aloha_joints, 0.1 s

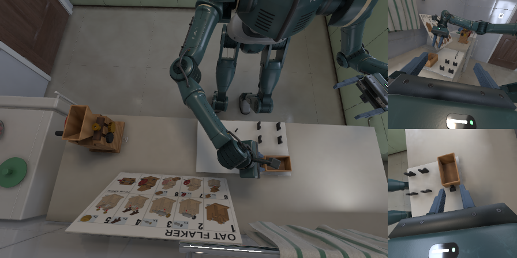R joints 79 20 -68 56 -76 79 -61, 600 -49 104, -2 61 -79, 100 4 1, 35. L joints 1 33 22 122 -67 76 -53, 389 218 190, 35 -93 -7, -93 -34 -10, 110. Torso joints 304. Base. Camera 680 -258 739, -28 -4 -96, -7 100 -2
[0.026, 0.580, 0.390, 2.127, -1.174, 1.326, -0.930, 1.00, 1.380, 0.355, -1.195, 0.981, -1.331, 1.384, -1.059, 0.32, 0.304, 0.000, 0.000, 0.000]

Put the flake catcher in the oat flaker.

[0.026, 0.580, 0.390, 2.127, -1.174, 1.326, -0.929, 1.00, 1.376, 0.354, -1.196, 0.980, -1.332, 1.380, -1.062, 0.32, 0.304, 0.000, 0.000, 0.000]
